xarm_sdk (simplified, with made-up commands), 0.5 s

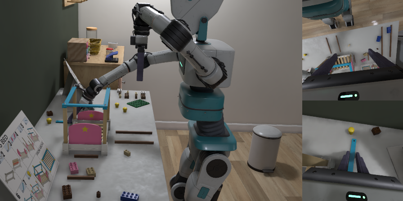R 724 -250 20, 57 1 -82, 1 -100 0, 27. L 341 152 418, 0 0 -100, 0 100 0, 128. Base. Camera 350 1504 772, -4 -94 -33, -100 3 6
right.set_servo_cartesian([723.8, -249.6, 20.2, 180.0, -34.8, 0.8])
right.set_gripper_position(177)
left.set_servo_cartesian([340.5, 152.4, 417.8, 180.0, 0.0, -180.0])
left.set_gripper_position(850)
base.move(0.0, 0.0, 0.0)

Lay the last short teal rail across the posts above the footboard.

right.set_servo_cartesian([726.3, -249.5, 17.2, 179.9, -34.9, 0.8])
right.set_gripper_position(0)
